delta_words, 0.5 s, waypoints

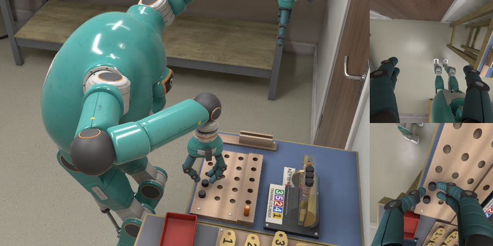R 56 940 884, 1 100 0, 98 -1 18, 21, tips 0 -20 145, 12 18 147, -12 18 147. L 315 771 1367, 0 100 0, -22 0 -98, 126, tips 0 75 145, 12 -74 147, -12 -74 147. Base. Camera 974, 0 65 76, 100 0 0

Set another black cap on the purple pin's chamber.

R down 17 tipaway 1 close 7t500504500i500496500m500495500 L right 0
